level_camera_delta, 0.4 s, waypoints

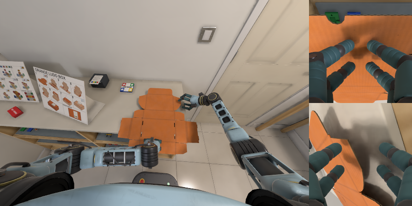R 211 603 481, -63 64 43, 53 77 -36, 50, tips 19 -33 131, 19 33 131, -19 33 131, -19 -33 131. L -11 632 192, 4 88 47, -100 0 8, 16, tips 18 16 131, 19 -16 131, -19 -16 131, -19 16 131. Base. Head 4 52. Camera 1446, 0 79 62, 100 0 0

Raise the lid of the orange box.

R452500504i500500500m500500500r500500500 L500500501500500500501t500499500i500500500m500500500r500500500 B500500500
